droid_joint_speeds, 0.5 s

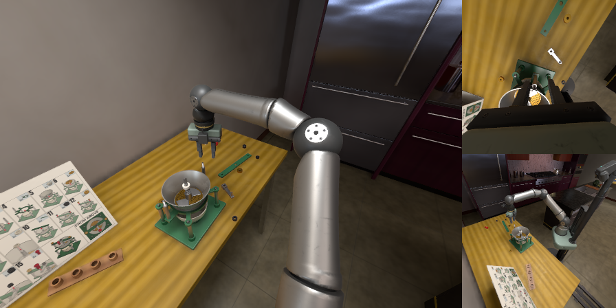R joints 35 53 78 80 -51 87 -120, 609 59 232, 0 1 -100, -35 -94 0, 37. Torso joints 539. Base. Camera 16 127 702, 75 -21 -62, -26 -96 0

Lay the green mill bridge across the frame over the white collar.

[-0.19, 0.27, -0.32, -0.76, -0.10, 0.11, 0.11, 0.66, 0.002, 0.000, 0.000, 0.000]
